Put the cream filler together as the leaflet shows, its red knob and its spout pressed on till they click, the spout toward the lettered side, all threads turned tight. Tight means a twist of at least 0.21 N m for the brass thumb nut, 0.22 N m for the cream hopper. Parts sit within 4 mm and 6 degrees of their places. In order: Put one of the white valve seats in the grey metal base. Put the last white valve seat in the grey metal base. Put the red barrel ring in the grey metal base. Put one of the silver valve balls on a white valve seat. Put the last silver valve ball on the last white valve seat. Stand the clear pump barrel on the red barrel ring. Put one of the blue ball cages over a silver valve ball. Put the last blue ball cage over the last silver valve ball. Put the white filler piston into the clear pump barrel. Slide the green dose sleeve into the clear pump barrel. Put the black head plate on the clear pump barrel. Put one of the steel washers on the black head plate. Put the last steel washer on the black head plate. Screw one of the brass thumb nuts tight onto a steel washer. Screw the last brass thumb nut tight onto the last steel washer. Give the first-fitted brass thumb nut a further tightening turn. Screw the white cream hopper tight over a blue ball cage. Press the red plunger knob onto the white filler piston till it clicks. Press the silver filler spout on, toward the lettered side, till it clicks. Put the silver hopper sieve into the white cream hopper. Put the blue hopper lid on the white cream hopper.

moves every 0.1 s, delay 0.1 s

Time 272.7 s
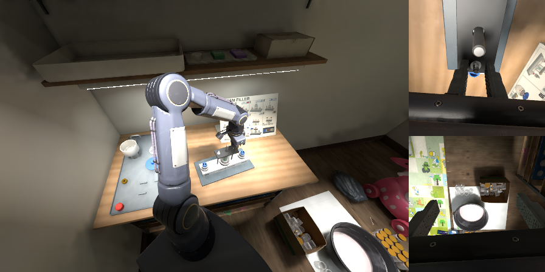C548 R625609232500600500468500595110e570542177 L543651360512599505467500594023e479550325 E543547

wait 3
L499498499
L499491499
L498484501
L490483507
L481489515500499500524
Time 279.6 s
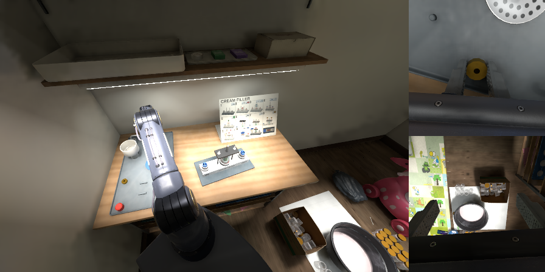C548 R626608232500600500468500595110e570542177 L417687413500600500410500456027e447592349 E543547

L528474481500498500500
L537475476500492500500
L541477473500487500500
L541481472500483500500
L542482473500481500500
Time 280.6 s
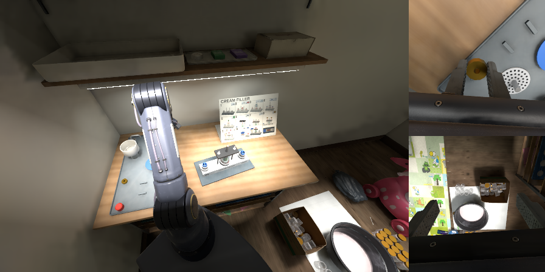C548 R626609232500600500468500595110e570542177 L454667390499600501441500420027e467556330 E543547

L541483476499480499500
L541483476499480500500
L541484477500480500500
L541484477500480500500
L541484476500479500500
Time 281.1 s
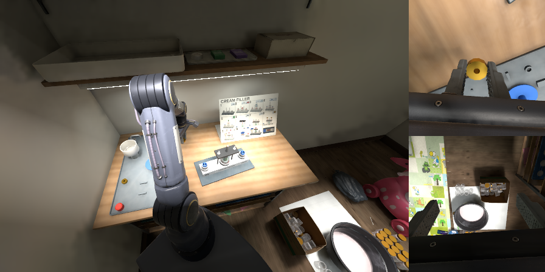C548 R626609232500600500468500595110e570542177 L476659378500600500473500404027e472547319 E543547

L541484476500479500500
L540485476500480500500
L540485476500480500500e498493485
L540485476500480499500
L541485476500480499500
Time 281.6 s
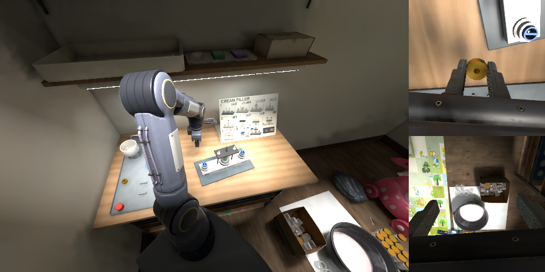C548 R625609232500600500468500595110e570542177 L497651366499600501509501400027e472542310 E543547

L544485475500481500500
L542487475499486500500
L540488476499491499500
L531492481
L520497488500498500500
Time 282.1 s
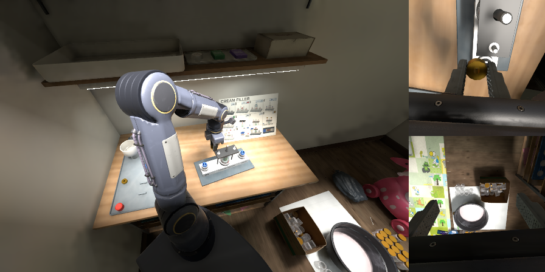C548 R625609232500600500468500595110e570542177 L518644354500600500533500406027e475541307 E543547

L510500493
hold
hold
hold
hold
hold
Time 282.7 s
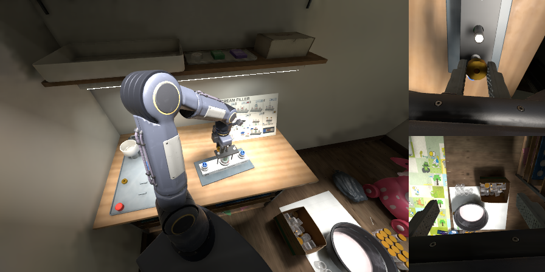C548 R625609232500600500468500595110e570542177 L522644351500600500534500406027e476541307 E543547

L498500500
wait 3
L499500500
L499503500
L499505500
L499505499
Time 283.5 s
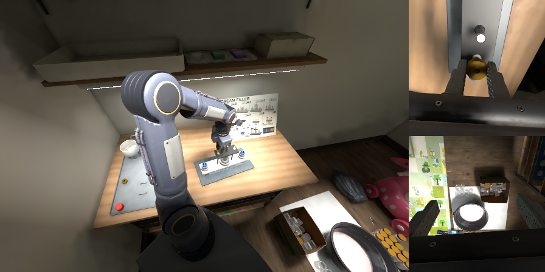C548 R625609232500600500468500595110e570542177 L522646352500600500534500406027e477541307 E543547

L499505499
L499505499
L499505499
L499505499
L499505499
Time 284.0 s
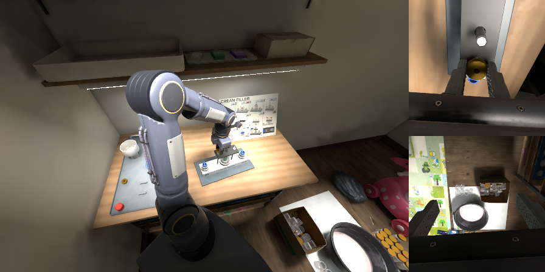C548 R625609232500600500468500595110e570542177 L522649352500600500534500406027e479541308 E543547

L499505499
L499505499
L499499499
hold
hold
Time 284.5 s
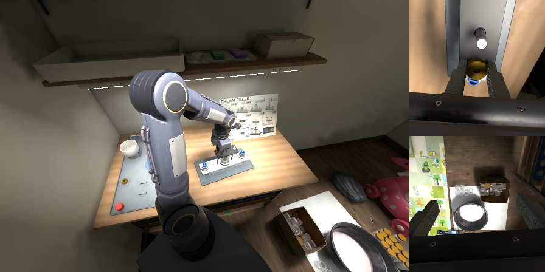C548 R625609232500600500468500595110e570542177 L522650352500600500534500406027e479541309 E543547

hold
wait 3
L498499499500504500500
L498499499500522500500
L498499499500542500500
L498499499500553500500
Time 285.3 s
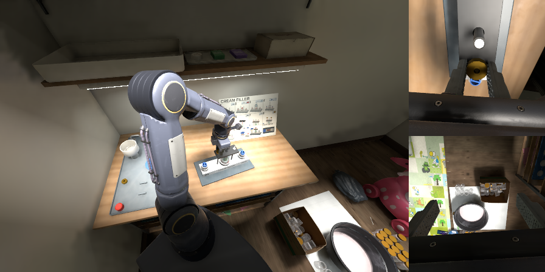C548 R625609232500600500468500595110e569543177 L522650352500600500515500401027e478542309 E543547

L498499499500556500500
L498499499500556500500
L498499499500556500500
L499499499500556500500
L499499499500555500500
